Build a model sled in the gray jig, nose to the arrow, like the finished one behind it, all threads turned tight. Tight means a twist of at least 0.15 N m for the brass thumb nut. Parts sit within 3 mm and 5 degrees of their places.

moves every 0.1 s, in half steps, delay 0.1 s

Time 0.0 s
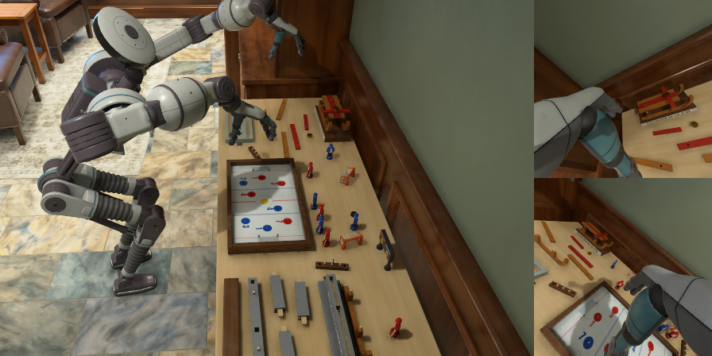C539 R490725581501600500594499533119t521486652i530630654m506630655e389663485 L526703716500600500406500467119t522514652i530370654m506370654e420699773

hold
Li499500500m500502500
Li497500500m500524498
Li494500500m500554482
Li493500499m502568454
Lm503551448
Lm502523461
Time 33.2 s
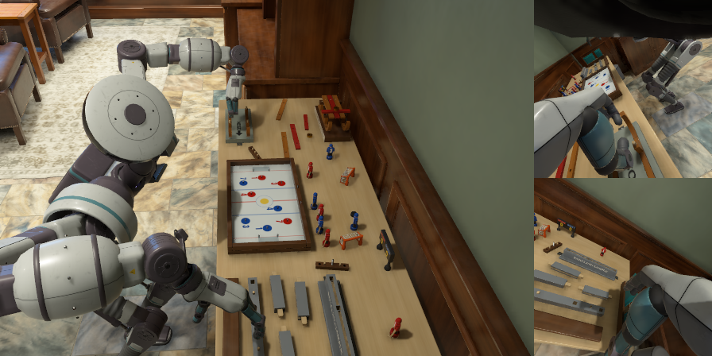C539 R482725391501600500599499484119t521486652i530630654m506630655e347663357 L467754671494600496498504600017t524468633i525415635m508446593e369692673

L555484414500564502500
L559498410500568502500
L554500417500562502500
L537500442500544500500
L521500464500526500500
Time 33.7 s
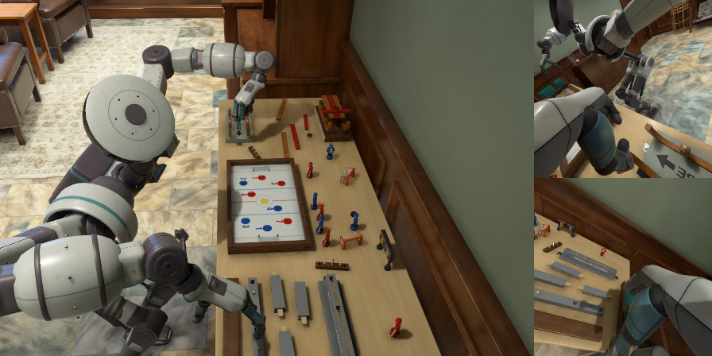C539 R482725391501600500599499484119t521486652i530630654m506630655e347663357 L481748650492600501553503585020t524470633i525414636m508446593e394701678

L512498476498518500500
L515500477498518500500
L517502477500518500500
L516502475500518500500e534506499
L514500475500518502500e534490497
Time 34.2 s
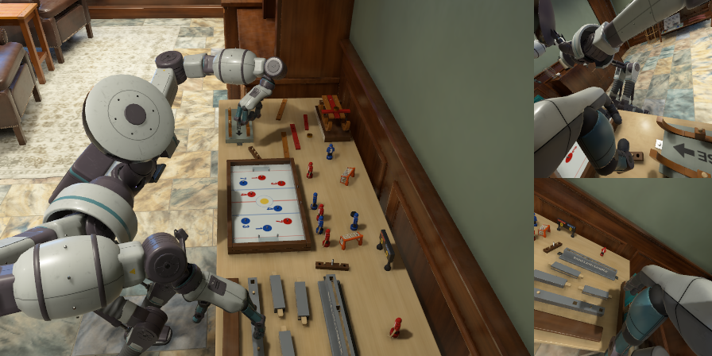C539 R482725392501600500599499484119t521486652i530630654m506630655e347663357 L486748641493600503570503571020t524470633i525414636m508446593e407706679

L514502475500516500500e534482495
L515506477500516500500e528486496
L513508478500516500500e528490496
L513508480500516500500e528492496
L513506480500516500500e529486493
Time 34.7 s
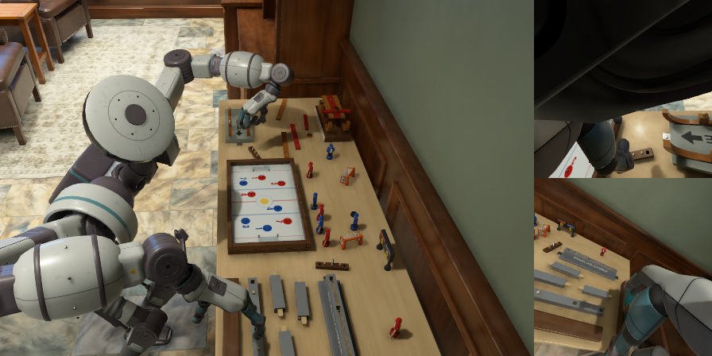C539 R482725391501600500599499484119t521486652i530630654m506630655e347663357 L489750636493600504580503560020t524470633i525414636m508446593e414703678

L513506478500516500500e527486494
L513506478500516498500e527488494
L515514477500516498500e527492494
L515538477500516500500e528502496
L513558480500514500500e530524497
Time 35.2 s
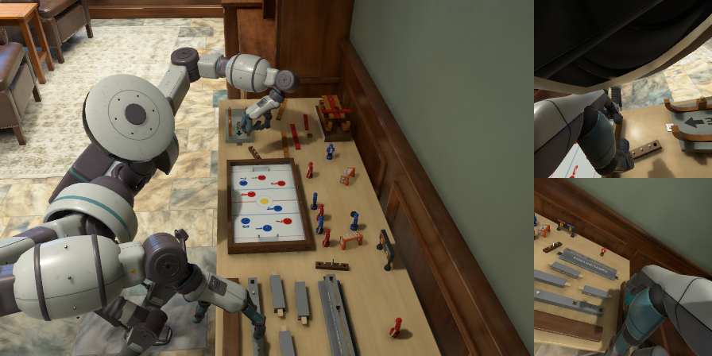C539 R482725391501600500599499484119t521486652i530630654m506630655e347663357 L493752630494600506588503547020t524470633i525414636m508446593e422701677

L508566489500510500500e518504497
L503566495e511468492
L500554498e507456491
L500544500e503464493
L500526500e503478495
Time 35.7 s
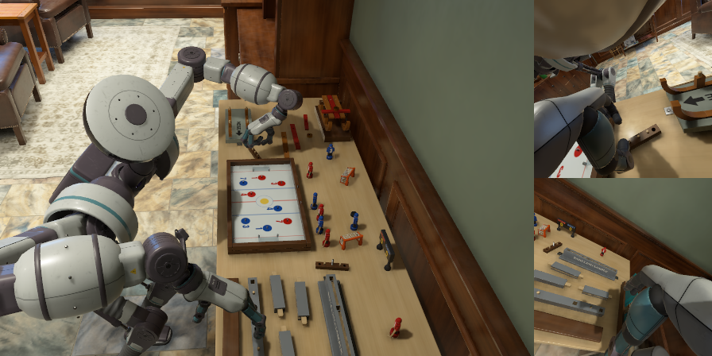C539 R482725392501600500599499484119t521486652i530630654m506630655e347663357 L495768627494600506592503540020t524470633i525414636m508446593e427698675

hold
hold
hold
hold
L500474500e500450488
